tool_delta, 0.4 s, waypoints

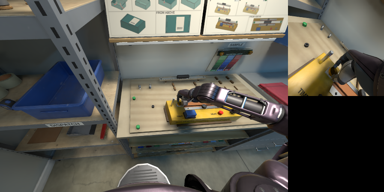R 205 441 337, -1 100 0, -22 0 97, 9, tips 6 23 104, 14 52 105, 6 38 52, -8 36 47, -18 35 43. Base. Camera 546, 0 75 66, 100 0 0

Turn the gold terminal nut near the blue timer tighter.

R498499500500499510491t515531487i505472486m500500500r500499500l501499501 B500500499
